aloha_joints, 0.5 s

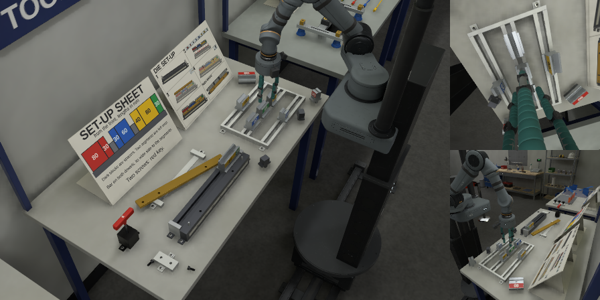R joints 51 -77 38 120 -7 26 -94, 451 25 974, 0 0 -100, 91 42 0, 52. Torso joints 888. Base. Camera -219 1428 2295, 36 -58 -73, -85 -53 0
[0.883, -1.348, 0.660, 2.088, -0.114, 0.451, -1.648, 0.41, 0.888, 0.000, 0.000, 0.000]

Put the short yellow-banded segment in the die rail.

[0.988, -1.250, 0.668, 2.114, -0.115, 0.410, -1.919, 0.41, 0.888, 0.000, 0.000, 0.000]
